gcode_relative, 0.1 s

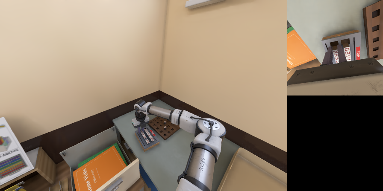R 703 220 853, 0 0 -100, 75 -66 0, 17. Base. Camera 255 32 1427, 82 30 -49, 35 -94 0

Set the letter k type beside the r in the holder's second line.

G91 G1 X0.2 Y-0.2 Z-0.5 A0.0 B0.0 C0.0 S32.0
